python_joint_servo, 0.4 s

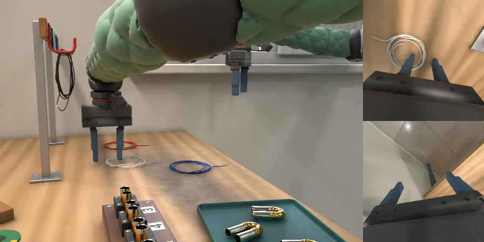R joints 61 60 -61 114 -102 98 -130, 697 -345 152, 0 0 -100, 0 100 0, 110. L joints 75 25 -87 75 77 -83 -1, 914 74 21, 0 0 -100, 78 62 0, 44. Torso joints 682. Camera 448 778 244, 36 -92 -17, -93 -37 1
right.servo_j([1.065, 1.054, -1.072, 1.997, -1.780, 1.711, -2.277])
right.gripper.move(0.110)
left.servo_j([1.312, 0.432, -1.520, 1.308, 1.347, -1.446, -0.014])
left.gripper.move(0.044)
torso.move(0.682)

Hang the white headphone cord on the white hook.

left.servo_j([1.302, 0.428, -1.522, 1.299, 1.338, -1.435, -0.017])
